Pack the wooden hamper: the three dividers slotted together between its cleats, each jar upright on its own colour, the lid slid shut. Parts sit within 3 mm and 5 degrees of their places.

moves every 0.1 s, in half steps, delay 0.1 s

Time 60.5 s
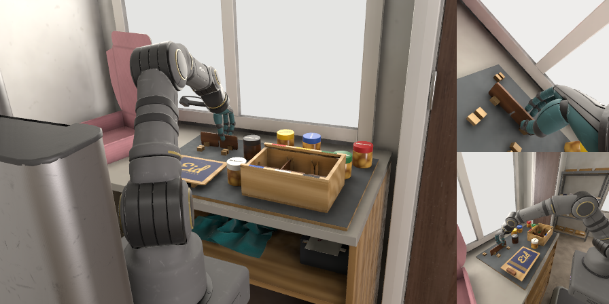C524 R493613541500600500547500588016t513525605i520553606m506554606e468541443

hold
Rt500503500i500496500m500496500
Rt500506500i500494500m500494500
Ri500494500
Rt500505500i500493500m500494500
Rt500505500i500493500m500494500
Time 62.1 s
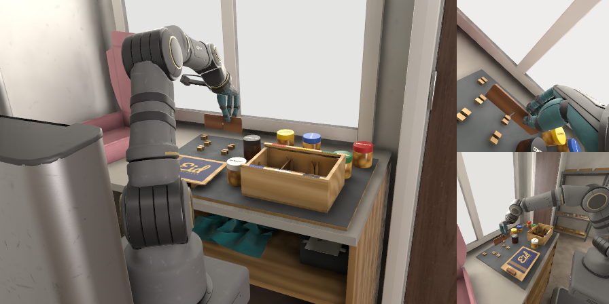C524 R498596532500600501559499581000t512533604i521544605m506545606e467533434

R555478406502550501500
R555486408502550501500
R551492411502550501500
R551496413500548500500
R550500414500548500500
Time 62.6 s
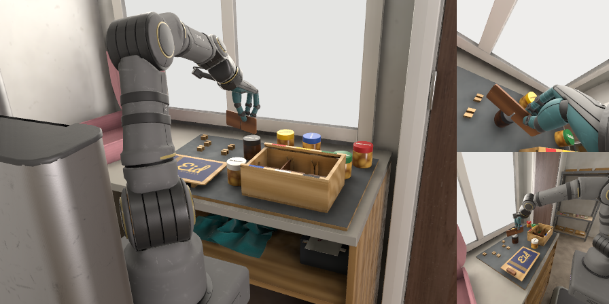C524 R509591513500600503583498555000t512533604i520544606m505545605e466526421

R549500416500548500500
R548500418503550499500
R546500417503550499500
R545500421501550498500
R545500421501548498500
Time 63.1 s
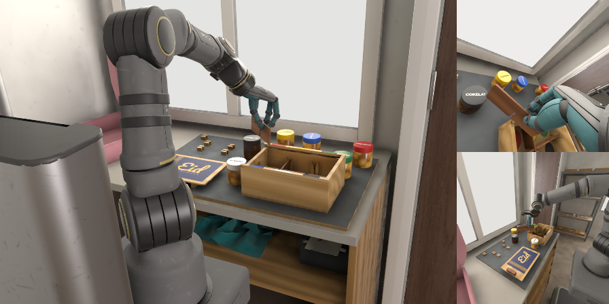C524 R520591493502600505598497519000t512533604i520544606m505545605e468523412

R544500423501548498500
R543500425501548498500
R543500427501550498500
R542500429501550498500
R542500429501550498500
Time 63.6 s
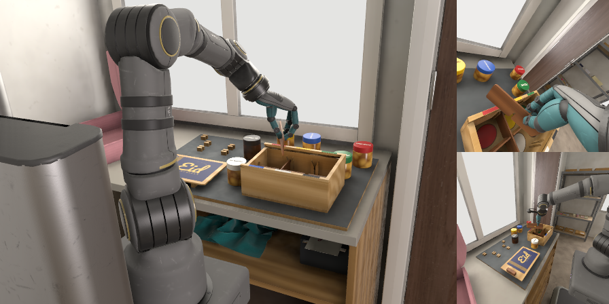C524 R528591479504600505599496487000t512533604i520544606m505545605e470522408

R541500430501548498500
R536500439501542498500
R528500451500534500500
R517500470500520500500
hold
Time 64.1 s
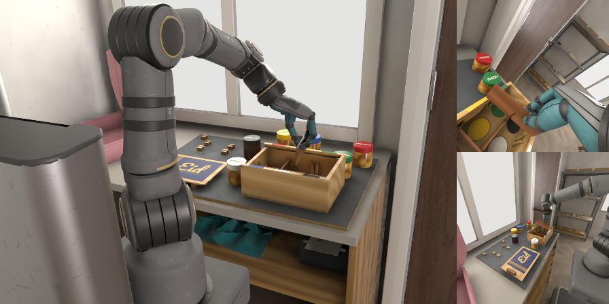C524 R537591464507600504589496454000t512533604i520544606m505545605e471522407

R503500497
hold
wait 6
R501500503
hold
hold
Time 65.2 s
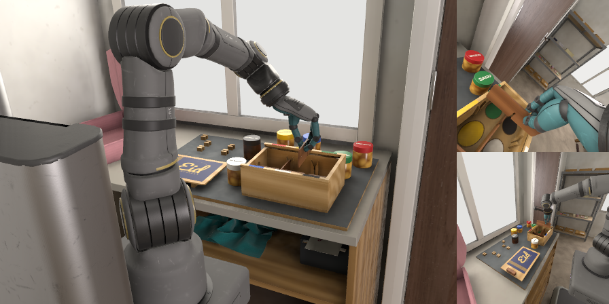C524 R537591464507600504588496452000t512533604i520544606m505545605e471522407

R500500500
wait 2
R499504502503506493500
R499510502505510487500
R499518502505510487500
R500522500
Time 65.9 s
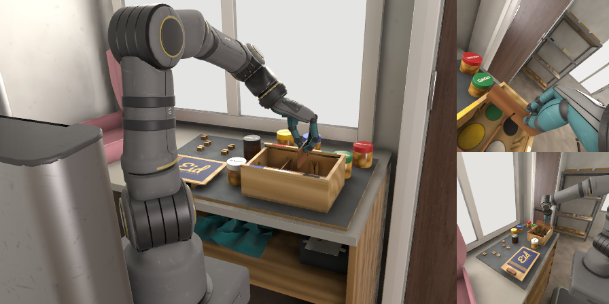C524 R537592464512599505586493449000t512533604i520544606m505545605e471522408

R499518497
R498514495
R500512496497500503500
R502516501493500506500t501510497i498493497m500495498
R503522503491500507500e485510537
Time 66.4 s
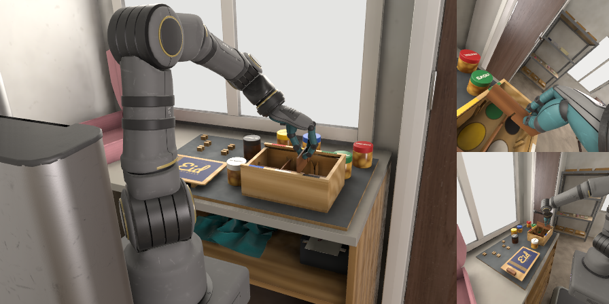C524 R537595463513599505585492447000t512533604i520544606m505545605e471522409

R505526504491500505500
R503520503
hold
hold
hold
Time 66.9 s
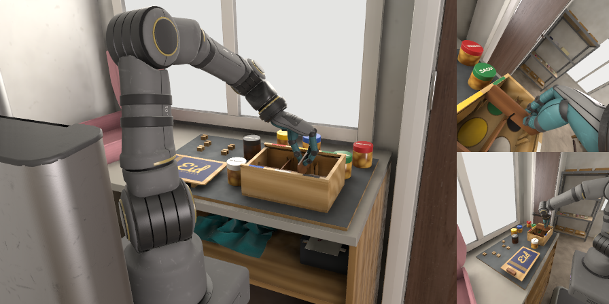C524 R537599464510599501585492448000t512533605i520543605m505545606e468524415

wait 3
R502500501494504504500
R504500502491508507500
R503506503493508508500
R502514501496506505500
R502526501
R503538499
